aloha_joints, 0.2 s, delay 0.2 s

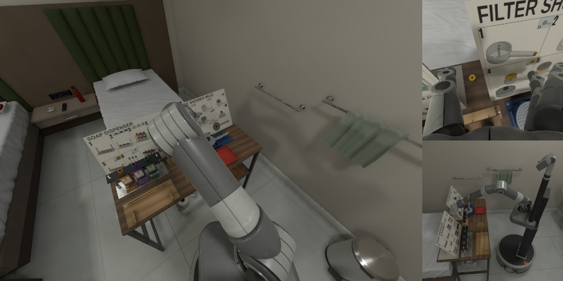R joints -48 47 -37 92 80 16 26, 803 273 173, 69 17 -71, 23 -97 -1, 152, tips 0 -93 176, 30 123 159, 0 90 178, -30 124 157. Torso joints 761. Base. Camera 20 150 824, 67 -6 -74, -8 -100 0
[-0.844, 0.820, -0.651, 1.608, 1.402, 0.275, 0.459, 1.00, 0.000, -0.093, 0.176, 0.030, 0.123, 0.159, 0.000, 0.090, 0.178, -0.030, 0.124, 0.157, 0.761, 0.000, 0.000, 0.000]

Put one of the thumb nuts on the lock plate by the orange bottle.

[-0.839, 0.866, -0.652, 1.553, 1.387, 0.282, 0.490, 1.00, 0.000, -0.093, 0.176, 0.030, 0.125, 0.157, 0.000, 0.091, 0.178, -0.030, 0.124, 0.158, 0.761, 0.000, 0.000, 0.000]
